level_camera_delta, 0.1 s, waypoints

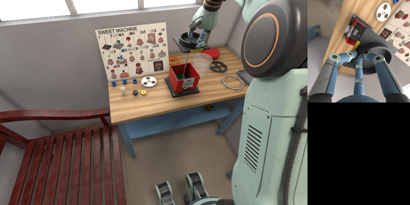R 188 312 573, -5 98 17, -27 -18 95, 1, tips 0 -13 145, 6 4 146, -4 3 146. Base. Camera 619, 0 79 62, 100 0 0

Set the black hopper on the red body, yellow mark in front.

R500505500500500500516t500519490i477486482m525485479 B500500500
